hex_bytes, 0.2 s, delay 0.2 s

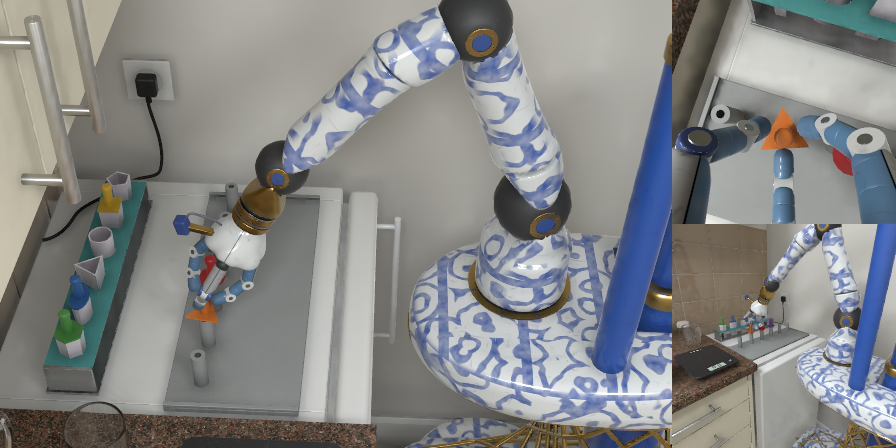R -198 1120 1066, -49 87 -12, 21 25 94, 26, tips 0 -21 147, 19 11 147, -18 10 147. Base. Camera 2091, 0 68 74, 100 0 0

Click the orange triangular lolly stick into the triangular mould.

7FD7FD80A800800800D20800800800800800800800800800800800800
